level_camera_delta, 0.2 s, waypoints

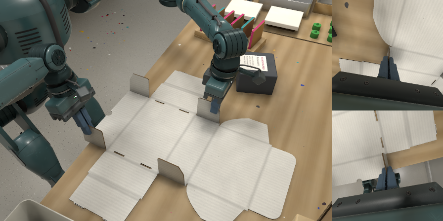R -202 600 526, 27 95 -15, -47 0 -88, 2. L 132 602 602, -5 100 3, -47 0 -88, 2. Base. Camera 660, 0 71 70, 100 0 0

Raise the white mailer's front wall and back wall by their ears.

R513500509500502500498 L515500503500502500498 B500500500
